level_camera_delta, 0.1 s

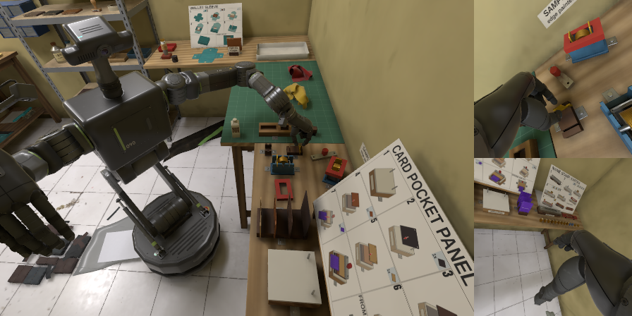R -343 336 216, 0 100 0, 74 0 -68, 96, tips 15 -12 123, 21 106 124, 4 106 125, -13 107 122, -28 104 102. L 212 658 724, 0 100 0, -100 0 9, 5, tips 15 -33 124, 16 -61 126, 7 -44 74, -10 -40 66, -21 -39 60. Base. Camera 710, -5 71 71, 100 7 0

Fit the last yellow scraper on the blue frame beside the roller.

R500500500500500500500 L500507500500500500496t500495501i501506500m500500500r500500500l500500500 B500500500
